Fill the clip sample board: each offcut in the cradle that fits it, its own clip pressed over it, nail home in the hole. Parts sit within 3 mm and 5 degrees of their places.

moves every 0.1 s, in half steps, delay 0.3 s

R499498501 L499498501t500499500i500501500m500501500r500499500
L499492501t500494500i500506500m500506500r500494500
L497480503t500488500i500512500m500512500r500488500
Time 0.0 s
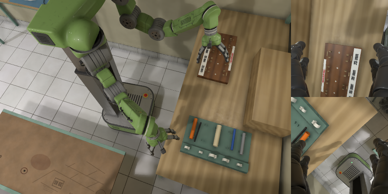C566 R506742293528595490414521454126t518426647i518574647m482574647r482426647e448718353 L577723401521589460408532522126t518574647i518426647m482426647r482574647e505712448

L497480503t500489500i500512500m500512500r500488500
L497488503t500491500i500511500m500511500r500489500
L499496501t500494500i500511500m500511500r500489500
Lt500495500i500511500m500511500r500489500
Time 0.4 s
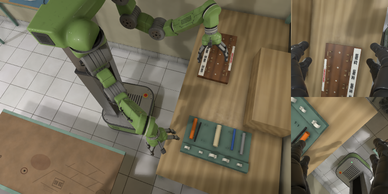C566 R506741293528595491414521454126t518426647i518574647m482574647r482426647e448718353 L577721401521589460408532522114t518565647i518435647m482435647r482565647e505711448

Lt500495500i500511500m500511500r500489500
Lt500493500i500511500m500511500r500489500
L497498503t500492500i500511500m500511500r500489500
Lt500491500i500511500m500511500r500489500
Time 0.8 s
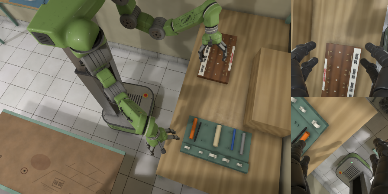C566 R506741293528595491414521454126t518426647i518574647m482574647r482426647e448718353 L577720401521589460408532522092t518557647i518448647m482448647r482552647e505710448

L496498504t500491500i500512500m500512500r500488500
L497498503t500491500i500512500m500512500r500488500
Lt500492500i500512500m500512500r500488500
Lt500490500i500506500m500506500r500494500
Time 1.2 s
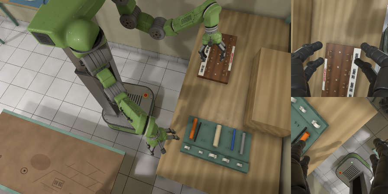C566 R506741293528595491414521454126t518426647i518574647m482574647r482426647e448718353 L577720401521589460408532522070t518547647i518461647m482461647r482539647e505710448

Lt500488500i500505500m500505500r500495500
Lt500488500
Lt500494498i500512497m500512497r500488497 B500499496
Lt500498500i500501500m500501500r500499500 B499498488
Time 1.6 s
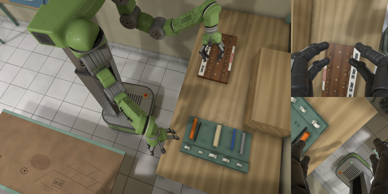C566 R506741293528595491414521454126t518426647i518574647m482574647r482426647e448718353 L577720401521589460408532522047t518536647i518472647m482472647r482528647e505710448

Lt500499500 B498497477
Li500495501m500495501r500505501 B498497468
B497495458
B497494450
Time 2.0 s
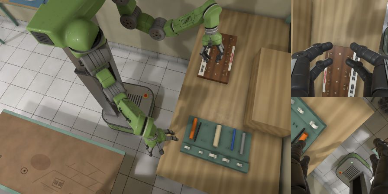C566 R503741291528595490413521456126t518426647i518574647m482574647r482426647e447718353 L576720398520589459408532524033t518528646i518478646m482478646r482522646e505710446

B496493441
B495492434
B494491428
B494491424
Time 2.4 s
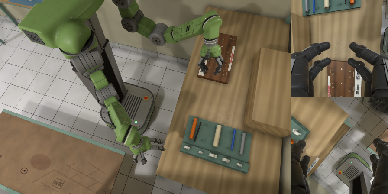C566 R485741281527595486408521467126t518426647i518574647m482574647r482426647e437718350 L570720378515589457412532535036t518526647i518474647m482474647r482526647e506710436

B494490419
B494490416
B494490414
B494490414
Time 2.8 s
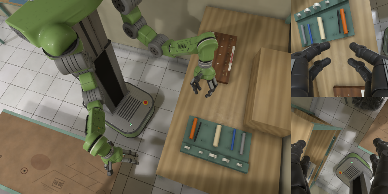C566 R456741271524595482404521484126t518426647i518574647m482574647r482426647e420718347 L558720351507589455420532550036t518526647i518474647m482474647r482526647e505710418

B494489415
B494490417
B494491420
B494491424
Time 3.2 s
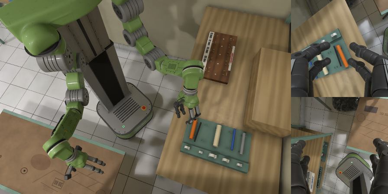C566 R410741266518595476403521511126t518426647i518574647m482574647r482426647e399718348 L530720315495589455436532570036t518526647i518474647m482474647r482526647e498710396

B495491430
B495492436
B496493443
B497494452
